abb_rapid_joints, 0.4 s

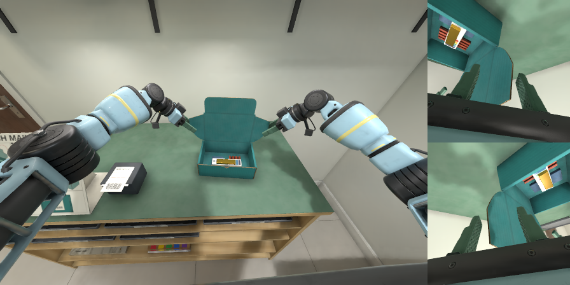R joints 85 45 -56 71 92 -71 -36, 645 -285 1053, 37 52 -77, -81 59 1, 59. L joints 103 10 -86 35 117 -65 -54, 697 57 1055, 20 -61 -77, 95 31 0, 60. Torso joints 486. Base. Head -4 40. Camera 140 -6 1418, 76 -6 -64, -7 -100 0
T_ROB_R: MoveAbsJ [84.8,44.6,-56.1,71.0,92.2,-70.6,-35.5], vmax, fine, tool0;
T_ROB_R: g_MoveTo 58.9;
T_ROB_L: MoveAbsJ [102.7,10.4,-85.6,34.8,116.8,-65.0,-54.5], vmax, fine, tool0;
T_ROB_L: g_MoveTo 60.2;
Set_torso [485.9];
Set_base [0.0,0.0,0.0];
Set_head [-4.1,40.0];

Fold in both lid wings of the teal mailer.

T_ROB_R: MoveAbsJ [82.7,46.9,-56.2,77.2,90.3,-68.2,-30.1], vmax, fine, tool0;
T_ROB_R: g_MoveTo 0.0;
T_ROB_L: MoveAbsJ [102.3,15.5,-87.2,46.6,114.1,-60.3,-46.2], vmax, fine, tool0;
T_ROB_L: g_MoveTo 0.0;
Set_head [-4.3,40.1];
